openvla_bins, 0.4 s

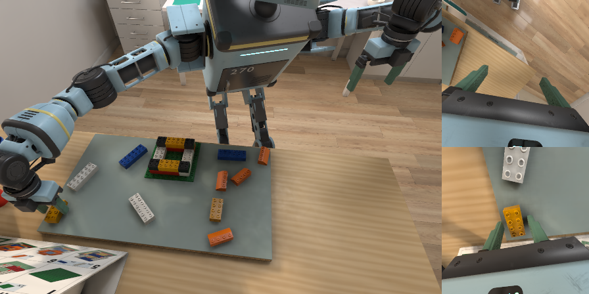R -475 177 685, 0 63 77, 100 3 -2, 50. L 413 -177 665, 0 63 77, 97 -19 15, 110. Base. Camera 683, 0 -63 -77

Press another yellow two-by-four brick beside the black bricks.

128 130 130 128 128 128 117 128 128 128 128 128 128 255 128 128 128
